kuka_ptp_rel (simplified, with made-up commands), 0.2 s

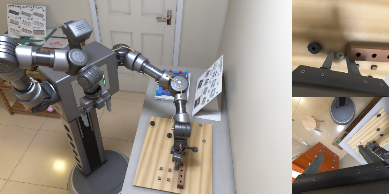R joints 161 17 -125 123 -43 52 -163, 364 -130 494, 0 0 -100, 0 100 0, 110. L joints 79 17 -109 67 -66 -1 -14, 584 191 26, 0 0 -100, 41 -91 0, 39. Torso joints 802. Base. Camera 1041 -512 1282, -52 52 -67, 71 70 -1

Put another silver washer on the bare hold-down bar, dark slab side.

L: PTP_REL {A1 -0.04, A2 -0.03, A3 -0.02, A4 -0.18, A5 0.03, A6 0.08, A7 -0.10}
L: GRIP(11.5)
